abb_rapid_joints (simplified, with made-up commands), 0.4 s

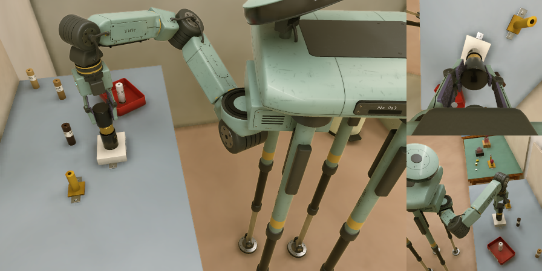R joints 60 117 -62 104 -55 107 114, 622 8 149, 0 0 -100, 85 53 0, 43. Torso joints 553. Base. Camera 318 709 767, 2 -71 -70, -100 -3 0
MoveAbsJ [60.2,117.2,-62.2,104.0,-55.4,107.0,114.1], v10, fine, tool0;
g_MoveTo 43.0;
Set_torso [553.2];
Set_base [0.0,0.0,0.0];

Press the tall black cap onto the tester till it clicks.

MoveAbsJ [60.6,117.0,-62.2,104.8,-55.4,106.7,114.4], v10, fine, tool0;
g_MoveTo 33.2;
